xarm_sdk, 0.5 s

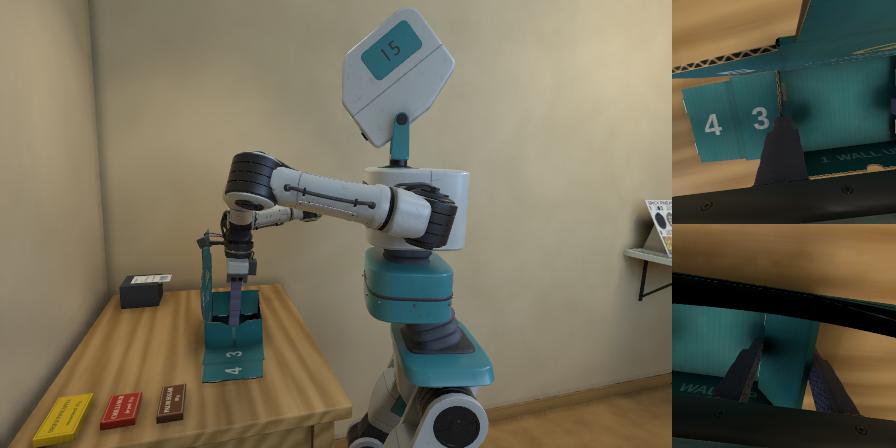R 503 -170 37, 1 0 -100, 24 -97 0, 52. L 460 18 72, 8 1 -100, 24 -97 1, 0. Base. Camera 211 947 468, 0 -99 -16, -100 -1 2
right.set_servo_cartesian([502.8, -169.9, 37.0, 179.8, -0.3, 13.6])
right.set_gripper_position(347)
left.set_servo_cartesian([460.1, 18.3, 72.0, 179.7, -4.4, 13.8])
left.set_gripper_position(0)
base.move(0.0, 0.0, 0.0)

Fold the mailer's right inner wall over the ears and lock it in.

right.set_servo_cartesian([505.4, -178.6, 25.6, 179.8, -0.3, 13.6])
right.set_gripper_position(346)
left.set_servo_cartesian([459.0, 19.4, 62.1, 180.0, -3.9, 13.7])
